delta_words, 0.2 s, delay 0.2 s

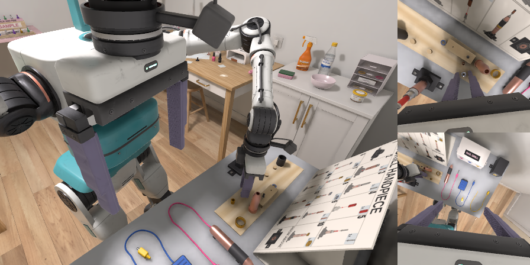R -63 232 219, 0 100 0, -52 0 -85, 128. L 165 556 441, 0 100 0, -11 0 -99, 27. Base. Camera 588, 2 61 79, 100 -4 0

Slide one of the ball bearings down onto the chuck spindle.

R right 0 L down 14 tipaway 0
